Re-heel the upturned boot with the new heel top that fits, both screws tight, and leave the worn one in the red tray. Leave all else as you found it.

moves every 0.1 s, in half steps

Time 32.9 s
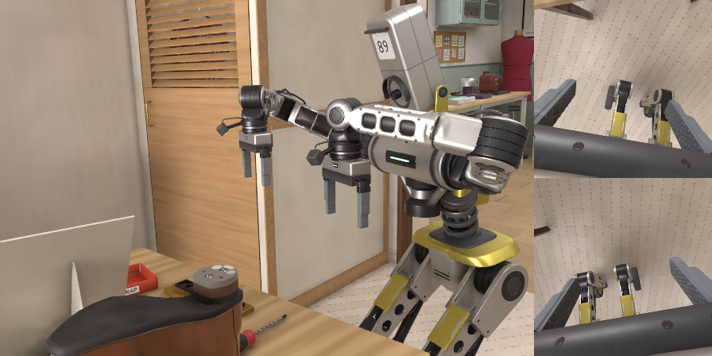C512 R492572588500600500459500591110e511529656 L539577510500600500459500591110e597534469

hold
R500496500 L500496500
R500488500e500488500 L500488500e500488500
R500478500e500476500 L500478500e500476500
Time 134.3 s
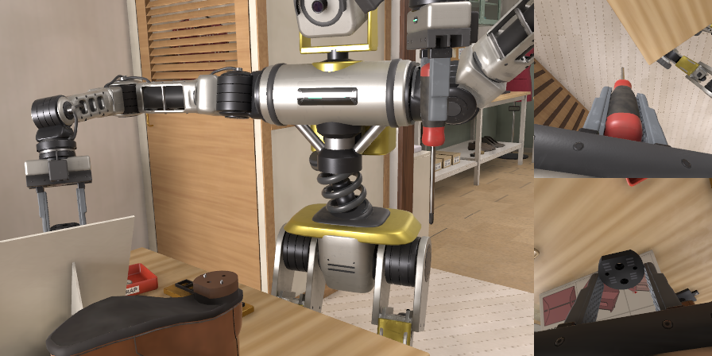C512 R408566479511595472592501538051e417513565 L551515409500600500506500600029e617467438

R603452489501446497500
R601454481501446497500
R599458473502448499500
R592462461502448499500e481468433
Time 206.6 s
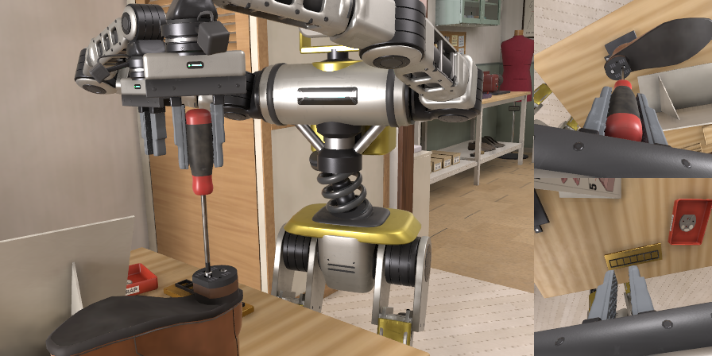C512 R451533474500600500428500569016e412497532 L479525401500600500400500497029e543488431

L500504500499618498500
L500504500499618498500
L500504500500610500500
L500504500500570500500
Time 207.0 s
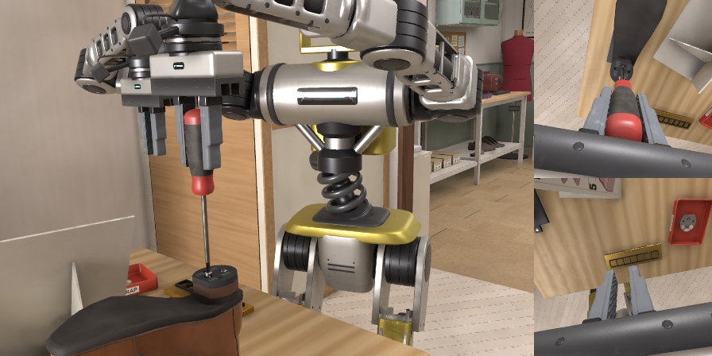C512 R451533474500600500428500569016e412497532 L479525401499600499429500571029e543488430

hold
hold
hold
L500496500500480500500
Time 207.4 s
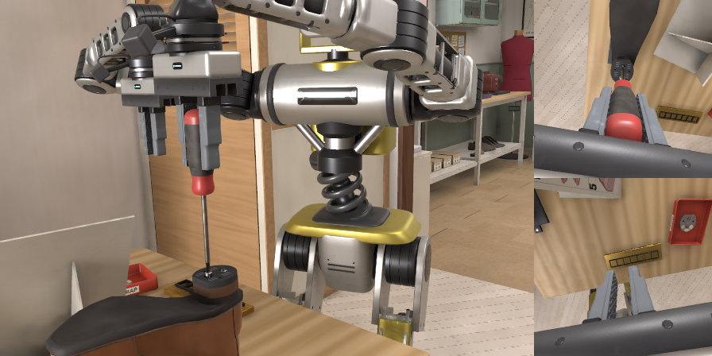C512 R451533474500600500428500569016e412497532 L479525401499600499432500574029e544488430

L500492500500454500500
L502492499500422500500
L502496499500396500500
L500498500500384500500
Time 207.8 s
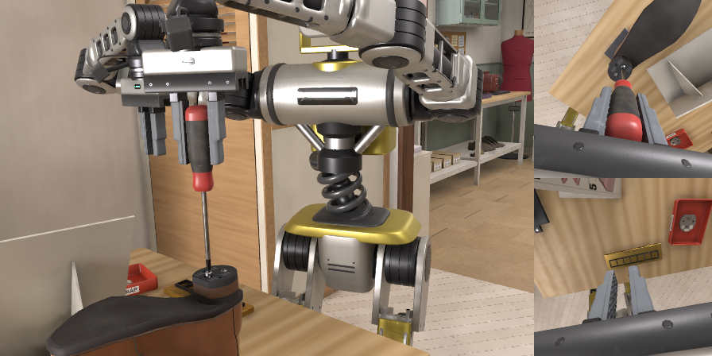C512 R451533474500600500428500569016e412497532 L480524401500600499401500516029e543488431

L500498500500382500500
L500500500500384500500
L500500500500384500500
L501500502500382500500
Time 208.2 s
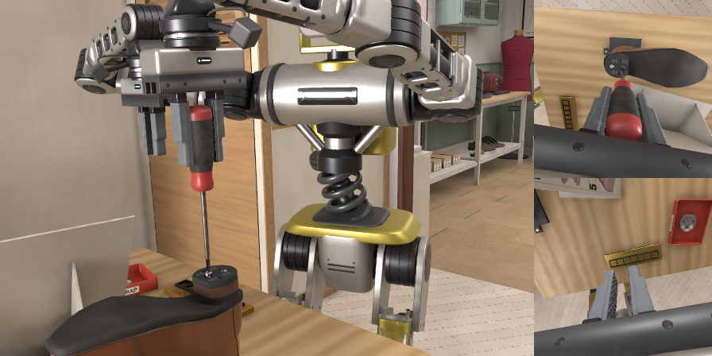C512 R451533474500600500428500569016e412497532 L480524401501600499426500433029e542487432

L501500502500382500500
L502500499500382500500
L500498500498382501500
L501498502498384501500e505490502
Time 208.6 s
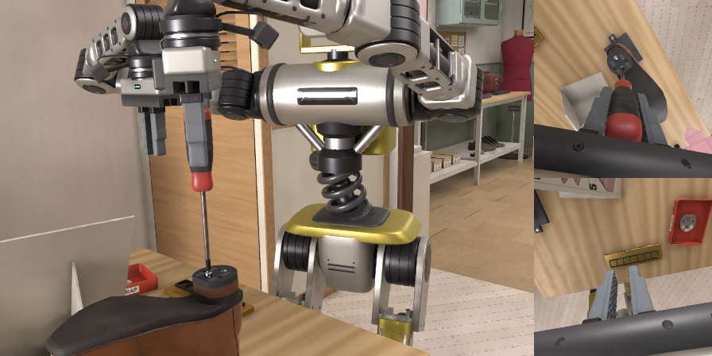C512 R451533474500600500428500569016e412497532 L480524401501600500506500400029e542487432

L501500502500384500500
L500500500501382502500
L498500501500382500500
L500498500500382500500
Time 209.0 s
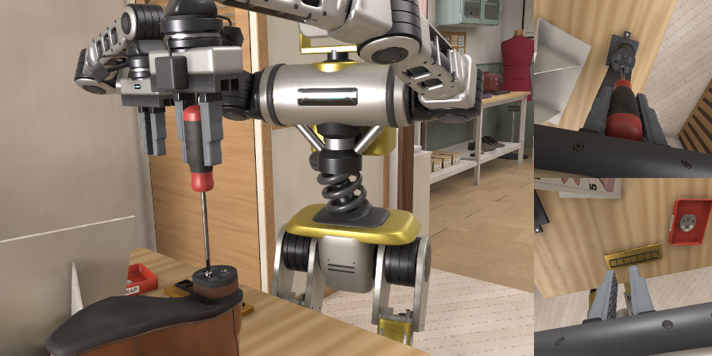C512 R451533474500600500428500569016e412497532 L480524401501600501582500442029e542486433

L499498503500382500500
L500500500500382500500
L500500500500384500500
L500500500500384500500
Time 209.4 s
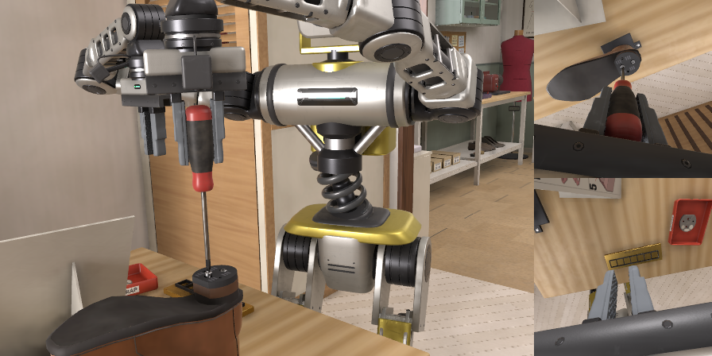C512 R451533474500600500428500569016e412497532 L479524401500600501596500527029e542485433

L500500500500386500500
L500506500500410500500
L500510500500448500500
L500508500500518500500
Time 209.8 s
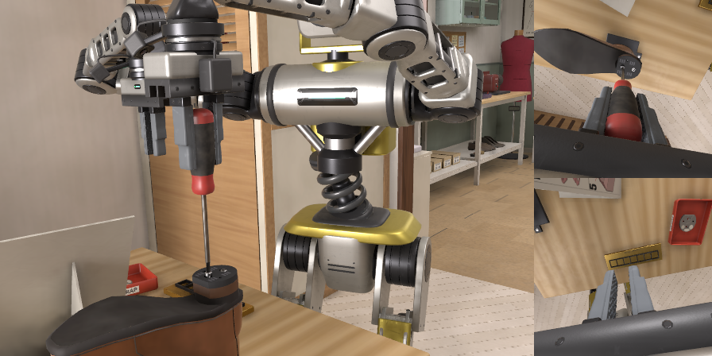C512 R451533474500600500428500569016e412497532 L479525401499600501570500571029e543485432

L502504499500584500500
L500504500499612498500
L500504500499616498500
L502504499499618498500
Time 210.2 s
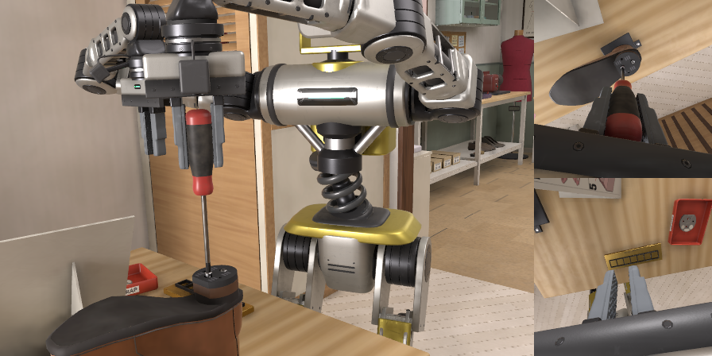C512 R451533474500600500428500569016e412497532 L480526401500600501600500498029e543486432

L502504499500618500500
L502504499500618500500e502496499
L500504500499618498500
L499504498499618498500
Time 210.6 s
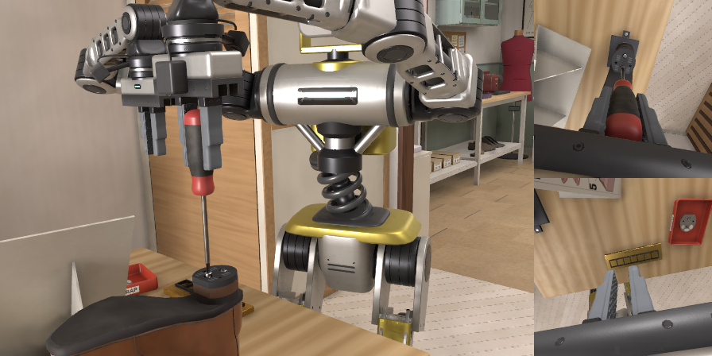C512 R451533474500600500428500569016e412497532 L480526401500600500561500421029e543485432

L499504498499616498500
L501504497500616500500
L501504497500618500500
L499504498500618500500
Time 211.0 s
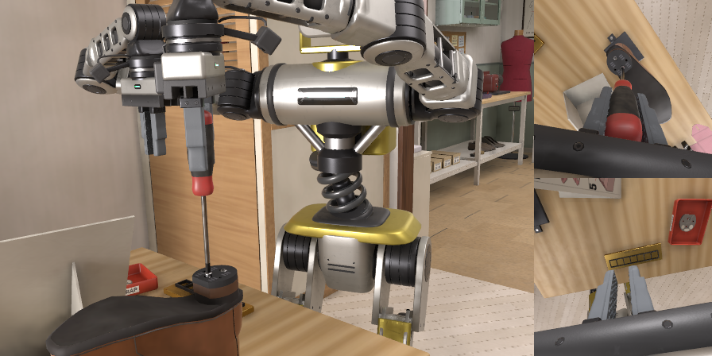C512 R451533474500600500428500569016e412497532 L480526401500600500488500401029e543487431

L499504498499616498500
L499504498499616498500
L499504498500618500500
L499504498500618500500
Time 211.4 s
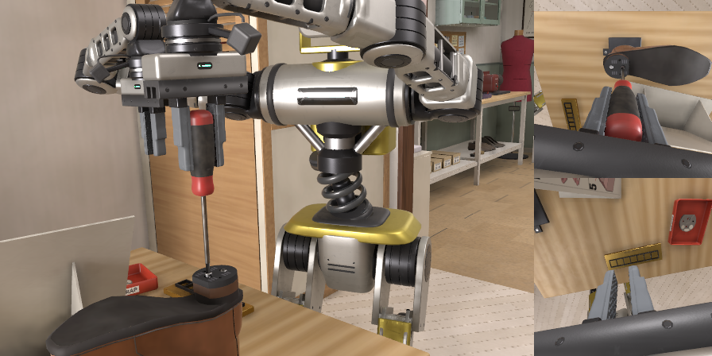C512 R451533474500600500428500569016e412497532 L480526401500600499416500446029e543487431

L500504500499616498500
L500504500499616498500
L499504498502618499500
L499504498502618499500
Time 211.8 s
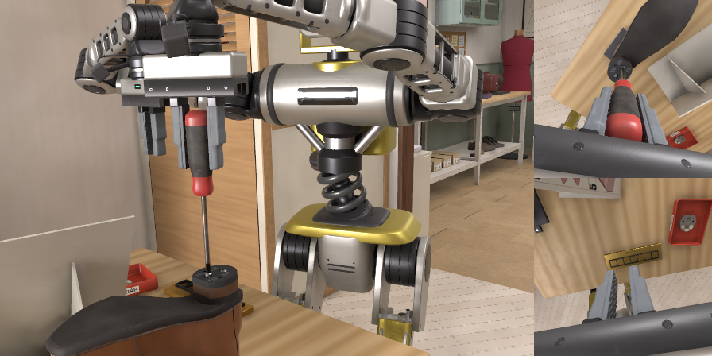C512 R451533474500600500428500569016e412497532 L479526401499600500409499541029e543488430

L500504500499608498500
L501504502499568498500
hold
hold
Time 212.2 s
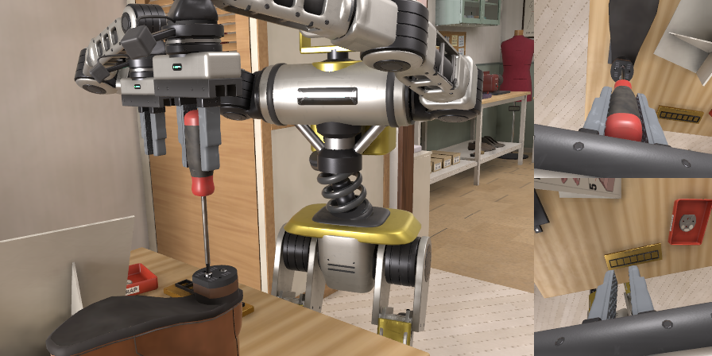C512 R451533474500600500428500569016e412497532 L479526401499600499433500574029e544489430

hold
L502496499500478500500
L502492499500452500500
L502492499500420500500
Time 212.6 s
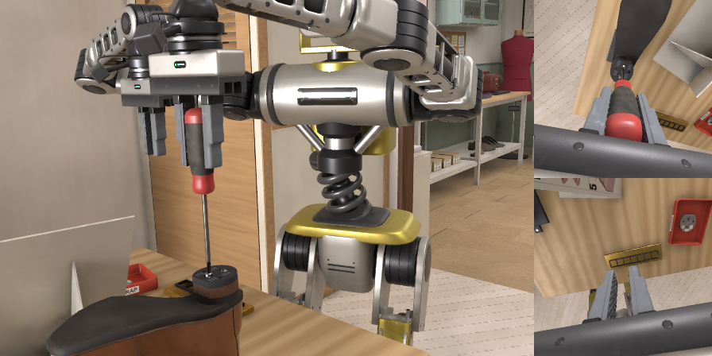C512 R451533474500600500428500569016e412497532 L480525401499600499417500555029e544488430

L500496500500396500500
L500498500500386500500
L500498500500382500500
L500500500500382500500
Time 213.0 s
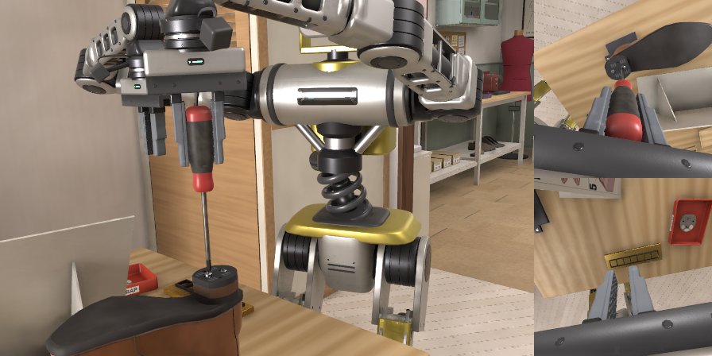C512 R451533474500600500428500569016e412497532 L480525401500600499402500482029e542488431

L500500500500382500500
L500500500500382500500
L501498502500384500500
L501500502498384501500
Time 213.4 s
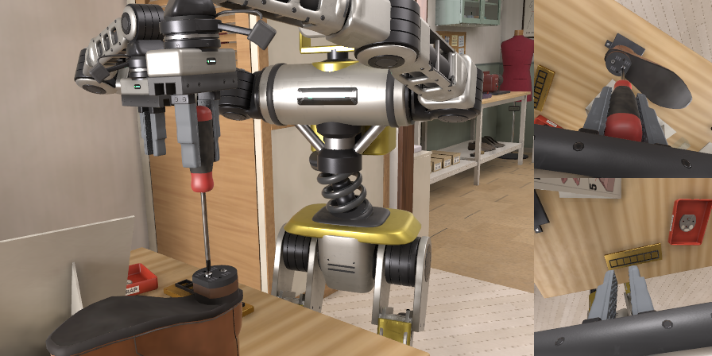C512 R451533474500600500428500569016e412497532 L480525401501600500462500408029e542487432

L501500502498382501500
L500500500500382500500e501490506
L500498500501382502500
L500498500500382500500
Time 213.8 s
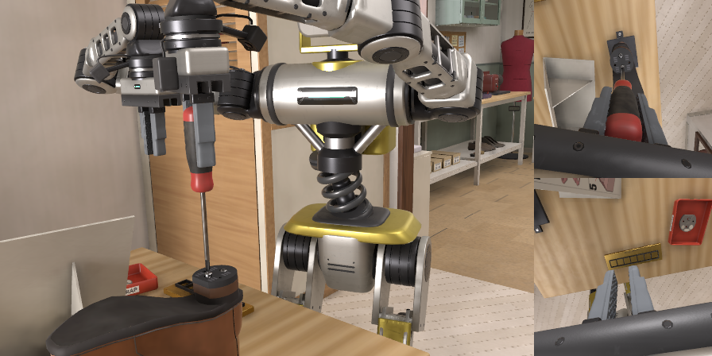C512 R451533474500600500428500569016e412497532 L480524401501600501549500413029e542486432

L500500500500384500500
L498500501500384500500
L501500502500382500500
L500500500500382500500
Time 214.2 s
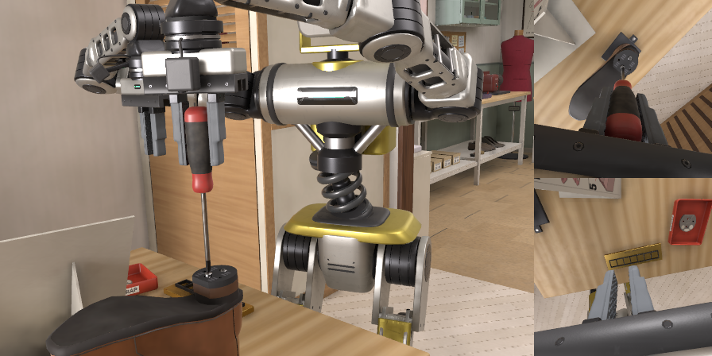C512 R451533474500600500428500569016e412497532 L480525401500600501596500472029e542485432

L500498500500382500500
L498498501500382500500
L500500500500388500500
L500506500500412500500
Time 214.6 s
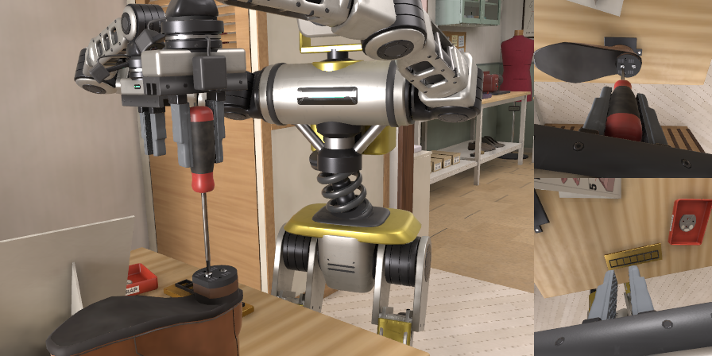C512 R451533474500600500428500569016e412497532 L479525401499600501578500563029e543484432

L500510500500448500500
L500510500500518500500
L502504499500582500500
L500504500499612498500
